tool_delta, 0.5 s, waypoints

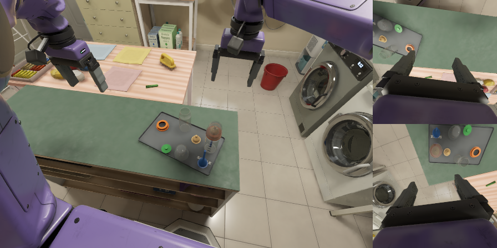R 133 282 386, 0 100 -1, -97 0 26, 94. L -300 302 386, 0 100 -1, -97 0 25, 94. Base. Camera 618, 0 79 61, 100 0 0

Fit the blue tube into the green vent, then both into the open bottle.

R509497496500499500500 L508497496500499500500 B504500505
